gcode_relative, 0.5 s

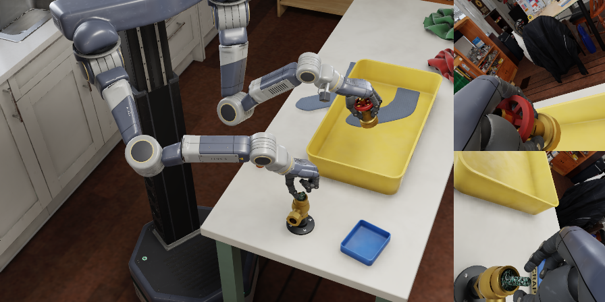R 544 125 147, 14 -1 -99, 6 100 0, 14, tips 15 26 124, 15 67 125, 6 44 75, -10 40 66, -21 40 59. L 466 424 226, 18 25 -95, -55 -78 -31, 20, tips 15 -30 123, 22 -65 124, 5 -65 123, -13 -64 122, -28 -66 110. Base. Camera 1482 -633 1405, -65 36 -67, 54 84 -7

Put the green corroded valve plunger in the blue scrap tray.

T1 G91 G1 X0.5 Y0.1 Z-1.9 A0.0 B0.0 C0.0 S8.0
T1 M100 (thumb) 0.1 3.4 0.0
T1 M100 (index) 0.1 -4.3 0.0
T2 G91 G1 X0.0 Y0.0 Z0.0 A0.0 B0.0 C0.0 S5.1
